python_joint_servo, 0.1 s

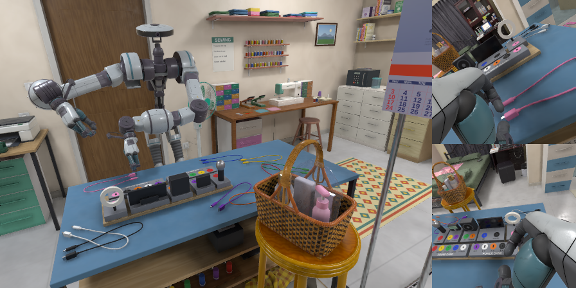R joints 48 74 -22 95 98 -63 35, 682 -478 276, -6 66 -75, 96 -17 -23, 8, tips 24 38 133, 26 79 135, 8 54 93. L joints 75 -7 -90 83 12 -92 91, 620 -342 26, 15 0 -99, -99 -4 -15, 8, tips 24 -38 133, 26 -79 135, 9 -54 93. Torso joints 519. Base. Camera 1830 -459 576, -84 42 -35, 46 89 -4
right.servo_j([0.833, 1.293, -0.381, 1.657, 1.713, -1.093, 0.619])
right.gripper.move(0.008)
right.move_thumb(0.024, 0.038, 0.133)
right.move_index(0.026, 0.079, 0.135)
right.move_middle(0.008, 0.054, 0.093)
left.servo_j([1.316, -0.123, -1.563, 1.456, 0.213, -1.602, 1.594])
left.gripper.move(0.008)
left.move_thumb(0.024, -0.038, 0.133)
left.move_index(0.026, -0.079, 0.135)
left.move_middle(0.009, -0.054, 0.093)
torso.move(0.519)
base.move(0.000, 0.000, 0.000)

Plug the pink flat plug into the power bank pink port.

right.move_thumb(0.024, 0.037, 0.133)
right.move_middle(0.008, 0.054, 0.092)
left.servo_j([1.316, -0.134, -1.572, 1.420, 0.181, -1.582, 1.603])
